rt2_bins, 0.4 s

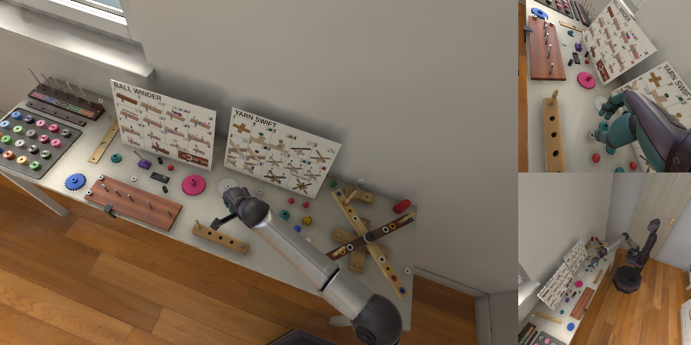R 463 565 178, 0 0 -100, 71 71 1, 25, tips 15 27 125, 23 67 126, 6 67 125, -10 40 66, -21 39 59. Base. Camera 120 439 1058, 50 9 -86, 33 -94 10

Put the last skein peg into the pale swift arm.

0 95 186 117 127 129 135 189 128 128 128 128 128 128 128 128 128 128 128 128 128 128 128 128 128 128
